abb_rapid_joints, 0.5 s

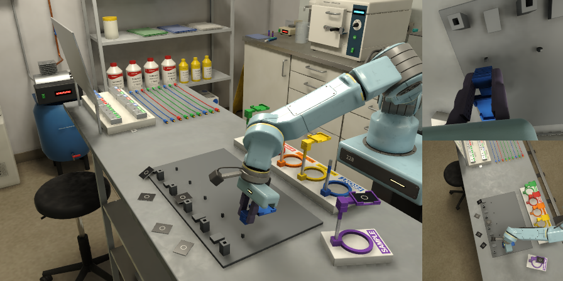R joints -34 61 -49 77 40 58 138, 720 94 72, 26 0 -97, 0 -100 0, 23. Torso joints 579. Base. Camera 1141 680 612, -45 -78 -44, -87 50 -1
MoveAbsJ [-33.9,61.4,-49.2,77.4,40.2,57.7,138.0], vmax, fine, tool0;
g_MoveTo 23.0;
Set_torso [579.4];
Set_base [0.0,0.0,0.0];

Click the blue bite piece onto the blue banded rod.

MoveAbsJ [-47.2,42.5,-56.8,100.4,31.2,58.4,136.1], vmax, fine, tool0;
g_MoveTo 0.0;
